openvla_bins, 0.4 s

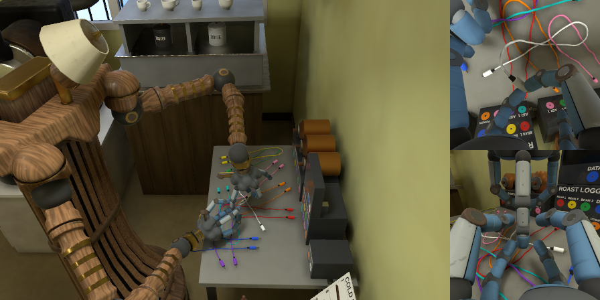R 37 259 1592, 77 -48 43, 51 86 4, 54, tips 0 -38 179, 38 0 179, 0 36 179, -36 0 179. L 117 194 1630, 23 64 73, -63 -48 61, 5, tips 0 12 162, 116 0 176, 0 -13 162, -115 0 177. Base. Camera 1328, -5 -77 -64

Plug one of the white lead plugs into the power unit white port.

160 104 142 130 130 125 54 128 132 128 124 128 128 128 124 128 134 128 128 128 128 128 128 128 128 0 128 128 128 128 128 128 128 128 128 128 128 128 128 128 128
